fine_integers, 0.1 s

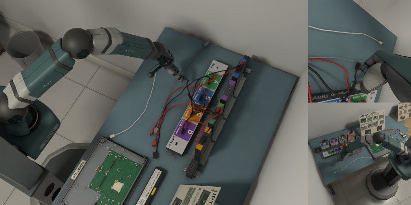R 586 -381 72, -3 -70 -72, 59 57 -58, 10, tips 15 29 124, 15 65 125, 6 43 74. Base. Camera -116 -764 1431, 35 28 -89, 49 -87 -7
58552,-38105,7232,8570,25928,-10671,1001,1479,2893,12414,1517,6471,12523,615,4317,7383,0,0,0

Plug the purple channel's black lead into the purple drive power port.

58713,-38115,7193,10682,25037,-10156,979,1553,2874,12402,1506,6396,12492,571,4341,7355,14,0,5
